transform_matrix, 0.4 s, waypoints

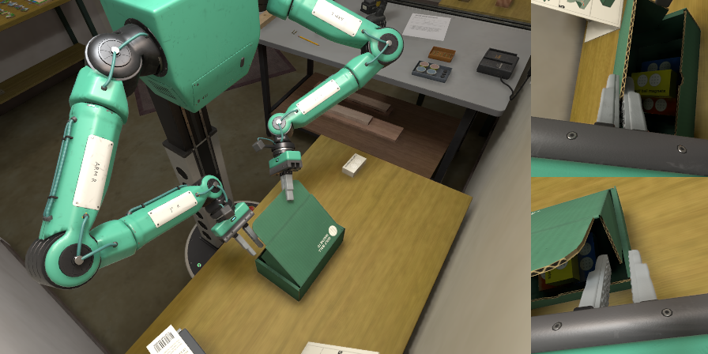R 398 -237 1003, 74 -1 -67, -7 -100 -6, 20. L 401 -79 1067, 58 -65 -50, -65 1 -76, 2. Base. Camera 758 -548 1843, -45 48 -76, 79 61 -8
right matrix: 0.670 -0.068 0.739 0.398 -0.092 -0.996 -0.008 -0.237 0.737 -0.062 -0.673 1.003; gripper: 0.020
left matrix: -0.495 -0.647 0.580 0.401 -0.763 0.005 -0.646 -0.079 0.415 -0.762 -0.497 1.067; gripper: 0.002
base: 0.000 0.000 0.000

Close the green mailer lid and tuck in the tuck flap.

right matrix: 0.888 -0.013 0.461 0.409 -0.010 -1.000 -0.011 -0.312 0.461 0.005 -0.888 1.012
left matrix: -0.493 -0.649 0.579 0.400 -0.762 0.001 -0.648 -0.080 0.420 -0.761 -0.495 1.066; gripper: 0.000
base: 0.000 0.000 0.001
